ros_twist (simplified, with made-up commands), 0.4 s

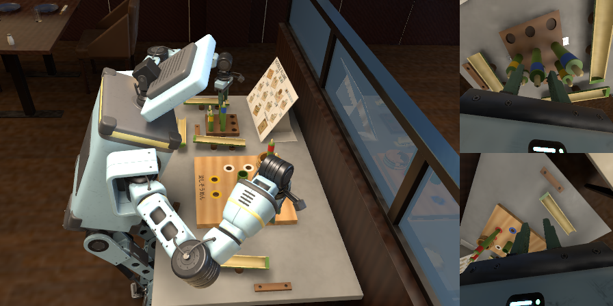R 431 -396 320, 14 11 -98, -68 -71 -18, 26. L 471 495 166, 0 -1 -100, -62 -79 1, 45. Base. Camera 86 -1098 1193, 20 74 -64, 97 -22 5

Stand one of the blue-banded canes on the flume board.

right_twist: {linear: {x: 0.000, y: 0.000, z: 0.000}, angular: {x: 0.00, y: 0.00, z: 0.00}}
right_gripper: {position: 0.026}
left_twist: {linear: {x: 0.001, y: 0.000, z: -0.040}, angular: {x: 0.03, y: -0.01, z: 0.00}}
left_gripper: {position: 0.045}
cmd_vel: {linear: {x: 0.000, y: 0.000}, angular: {z: 0.000}}
